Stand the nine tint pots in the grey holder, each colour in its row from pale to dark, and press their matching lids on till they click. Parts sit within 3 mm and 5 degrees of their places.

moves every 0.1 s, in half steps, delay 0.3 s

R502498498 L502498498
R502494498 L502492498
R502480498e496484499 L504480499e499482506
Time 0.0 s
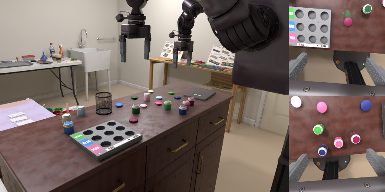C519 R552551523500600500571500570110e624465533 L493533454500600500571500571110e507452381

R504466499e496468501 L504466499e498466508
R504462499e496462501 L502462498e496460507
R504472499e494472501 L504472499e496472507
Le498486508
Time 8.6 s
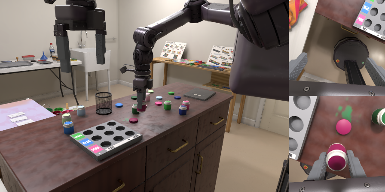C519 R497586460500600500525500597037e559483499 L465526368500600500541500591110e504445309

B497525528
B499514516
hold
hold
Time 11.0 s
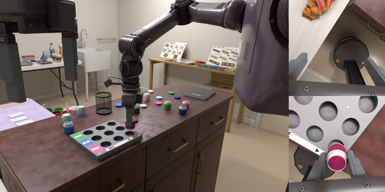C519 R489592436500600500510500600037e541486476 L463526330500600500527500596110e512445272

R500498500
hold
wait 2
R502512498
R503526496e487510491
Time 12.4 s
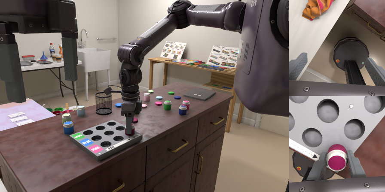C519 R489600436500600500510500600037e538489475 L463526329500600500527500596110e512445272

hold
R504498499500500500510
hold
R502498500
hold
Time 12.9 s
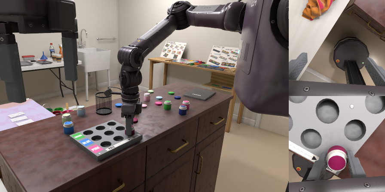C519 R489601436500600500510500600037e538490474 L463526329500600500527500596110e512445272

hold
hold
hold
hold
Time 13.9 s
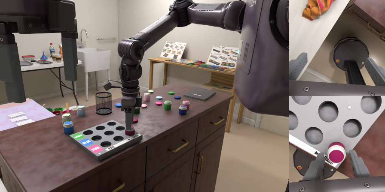C519 R489593437500600500510500600047e540487476 L463526329500600500527500596110e512445272

R509500594
R509500598
R511500598e538516522
R511500598
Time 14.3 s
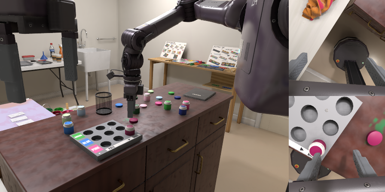C519 R490587451500600500510500600060e547482480 L463526329500600500527500596110e512445272

R511502598
R507500595
R508502589e513518507
R508504581
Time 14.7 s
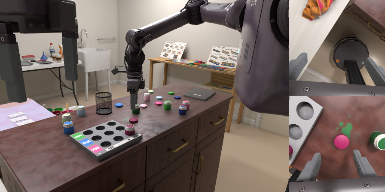C519 R492588473500600500510500600060e557485486 L463526330500600500527500596110e512445272

R509512565
R505516546
R503512523
R501502504
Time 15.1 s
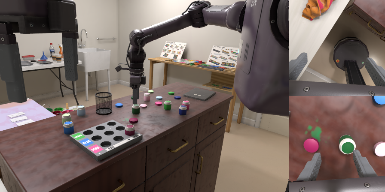C519 R493589492500600499510501600060e561487488 L463526330500600500527500596110e512445272

hold
R503498496
hold
hold
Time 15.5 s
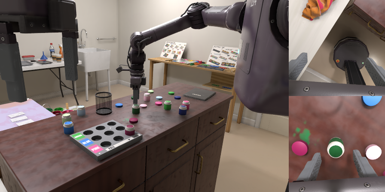C519 R494591497500600500510500600060e560489487 L463526330500600500527500596110e512445272

R501498496
hold
hold
hold
R503520496
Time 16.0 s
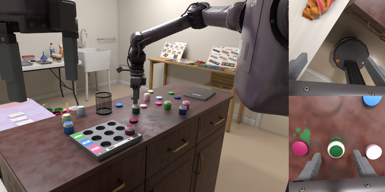C519 R494591497500600500510500600060e561489487 L463526330500600500527500596110e512445272

R503540495
R503544496
R500536498
R500522498
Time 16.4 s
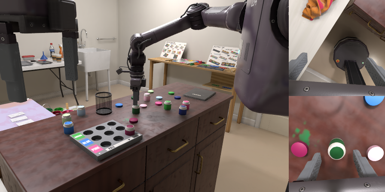C519 R494595497500600500510500600060e560490487 L463526330500600500527500596110e512445272

R503510496500500500460
R503504496500500500460
R502502498500500502460
hold
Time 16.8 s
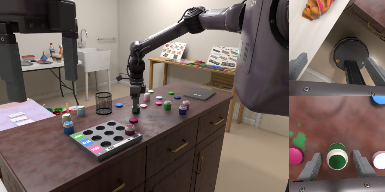C519 R494602496500600500510500600060e557493486 L463526330500600500527500596110e512445272

R502498498500500500460
R500496498500500500463
hold
hold
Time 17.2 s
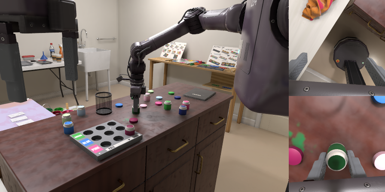C519 R494603496500600500510500600037e558494486 L463526330500600500527500596110e512445272

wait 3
R499470494
R495446487e500472500
R483450464
R469466441
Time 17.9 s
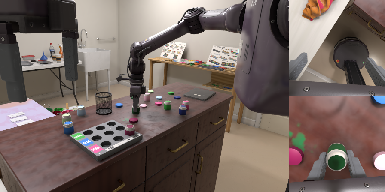C519 R494603496500600499510501600037e557494486 L463526330500600500527500596110e512445272

R456478424
R448486414
R449490412
R449488412e437496460
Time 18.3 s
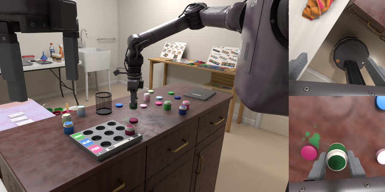C519 R490593489499600500510501600037e556489486 L463525330500600500527500596110e512445272

R452488417500500500500
R456490424
R468502438
R476512456
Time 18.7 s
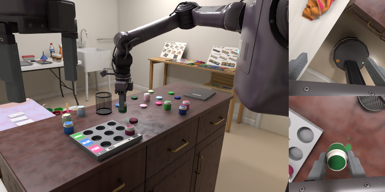C519 R479591473500600500510500600037e545489479 L463526330500600500527500596110e512445272

R488512477
hold
hold
hold
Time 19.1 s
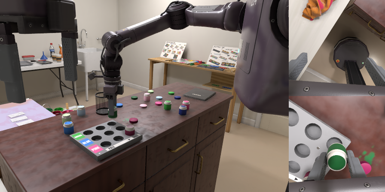C519 R469591457500600500510500600037e535491472 L463526329500600500527500596110e512444272

hold
hold
R502512500
R504528501
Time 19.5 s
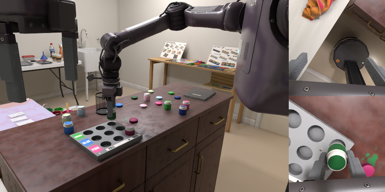C519 R469592456500600500510500600037e535491472 L463526329500600500527500596110e512444272

R504528501
R502520500
R504516499
R504514499
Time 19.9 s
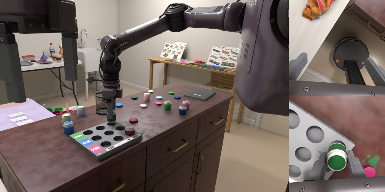C519 R469595456500600500510500600037e534493471 L463526329500600500527500596110e512444272

R502514500
R502512500
hold
hold
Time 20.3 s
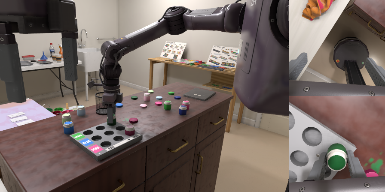C519 R469600456500600500510500600037e534495471 L463526329500600500527500596110e512444272

R502498498
hold
R502498498500500500510
hold
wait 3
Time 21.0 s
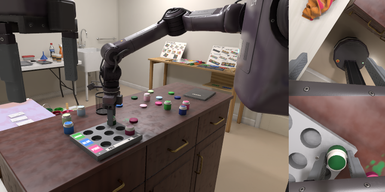C519 R469601456500600500510500600037e533496470 L463526329500600500527500596110e512444272

hold
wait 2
R504468501
R506440501502500500513e505464505
R514432509
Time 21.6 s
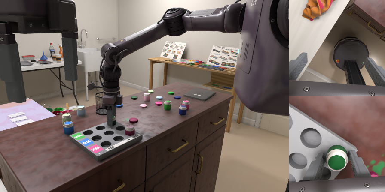C519 R469601456500600500510500600047e533496470 L463526329500600500527500596110e512444272

R529442520
R551464541
R570488557
R579500565
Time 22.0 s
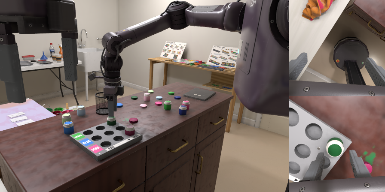C519 R471590458500600501510499600047e536490473 L463526329500600500527500596110e512445272

R580500567
R581500565e573496533
R581500565e572496527
R579500565e573502523
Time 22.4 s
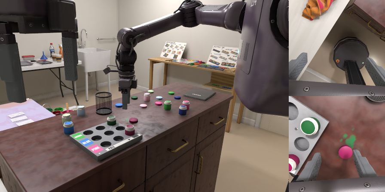C519 R486587470500600501510500600060e550488483 L463526330500600500527500596110e512445272

R581500565
R581500565
R581500565
R581498565
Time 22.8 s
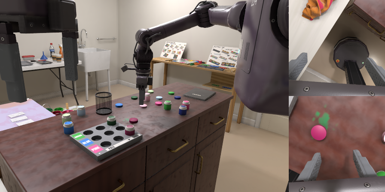C519 R503587485500600500510500600060e569487490 L463525330500600500527500596110e512445272

R581498564
R575498560
R568502557
R556512544
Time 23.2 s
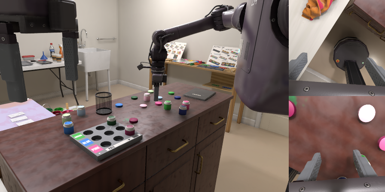C519 R521588501500600500510500600060e587490492 L463526330500600500527500596110e511444272

R541518531
R522512515
hold
hold
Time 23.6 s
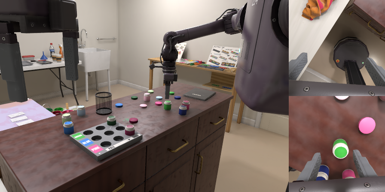C519 R535590512500600500510500600060e600494491 L463525330500600500527500596110e511444272

hold
hold
hold
R500522498
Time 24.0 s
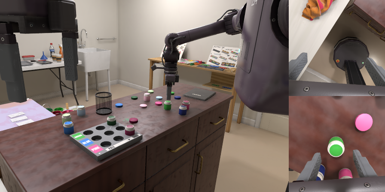C519 R536591514500600500510500600060e601494491 L463526330500600500527500596110e511444272

R499542496
R499544496
R498536498
R503524496
R503512496500500500460
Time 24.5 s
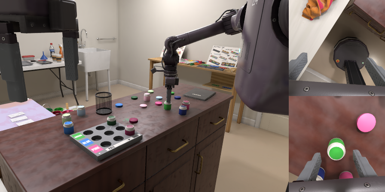C519 R536596513500600500510500600060e599494491 L463525330500600500527500596110e511444272

R502504498500500500460
R500502498502500500460
R500500498502500500460
R501498496500500500460
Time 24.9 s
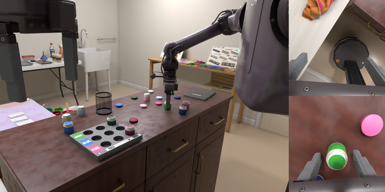C519 R536602513500600500510500600060e596494491 L463526330500600500527500596110e511444272

hold
R502498498
hold
hold
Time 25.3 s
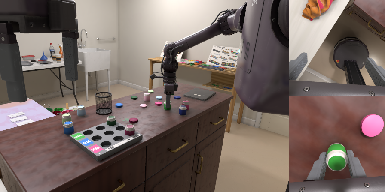C519 R536603513500600500510499600037e596494491 L463526330500600500527500596110e511444272

hold
R497468493
R489442485
R466446467
R444464446500500500500
R426476432
R419484426
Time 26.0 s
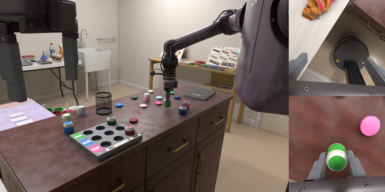C519 R534596512500600500510499600037e598494491 L463526330500600500527500596110e511444272

R417486426
R419484426
R421482427
R421482425
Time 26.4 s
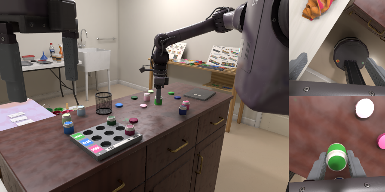C519 R519591499500600501510499600037e587492492 L463526330500600500527500596110e511444272

R420484424
R417486426e408492471
R417486426500500502500e410492463
R419484426e413496458
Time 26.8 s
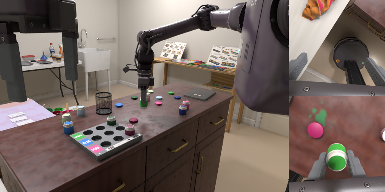C519 R501588483500600501510499600037e569491490 L463525330500600500527500596110e511444272

R421484427e411498447
R421486427
R425488429
R428490432e425490429
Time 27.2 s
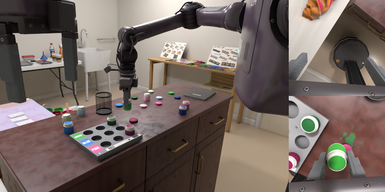C519 R484586468500600500510500600037e550489482 L463526330500600500527500596110e511444272

R444504446e438494436
R459510463e455508450
R479510481e474512468
Re489506485
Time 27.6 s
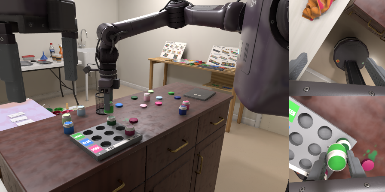C519 R465583451500600500510500600037e532488469 L463526329500600500527500596110e512445272

hold
hold
hold
hold
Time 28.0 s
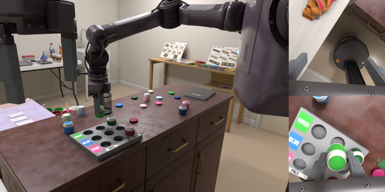C519 R458585445500600501510499599037e526489462 L463526329500600500527500596110e512445272

hold
R504500501
hold
hold
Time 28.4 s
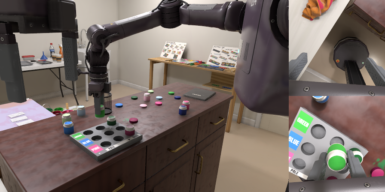C519 R458585446500600501510500600037e527489462 L463526329500600500527500596110e512445272

hold
hold
R504518501
R504538501
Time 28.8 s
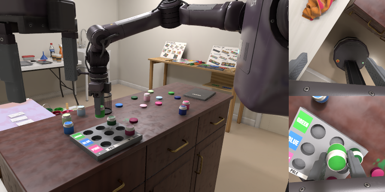C519 R458585446500600501510499600037e527489463 L463526329500600500527500596110e512445272

R504546499
R502544498
R502534500
R502522500
